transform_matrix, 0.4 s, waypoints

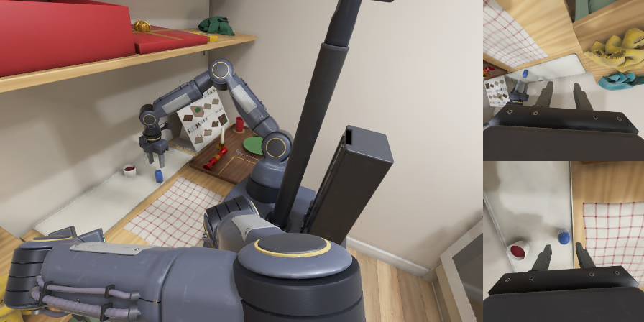R 542 -79 868, 0 0 -100, -100 1 0, 48. L 345 374 1010, 58 -38 -72, 54 84 0, 40. Base. Camera -40 505 1472, 26 -77 -58, -91 -39 11
right matrix: -0.014 -1.000 -0.003 0.542 -1.000 0.014 0.000 -0.079 0.000 0.003 -1.000 0.868; gripper: 0.048
left matrix: -0.605 0.543 0.582 0.345 0.390 0.840 -0.378 0.374 -0.694 -0.002 -0.720 1.010; gripper: 0.040
base: 0.000 0.000 0.000

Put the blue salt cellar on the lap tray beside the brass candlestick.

right matrix: -0.022 -1.000 -0.004 0.541 -1.000 0.022 -0.001 -0.081 0.001 0.004 -1.000 0.794
left matrix: -0.605 0.543 0.582 0.345 0.391 0.840 -0.377 0.374 -0.694 -0.001 -0.720 1.009
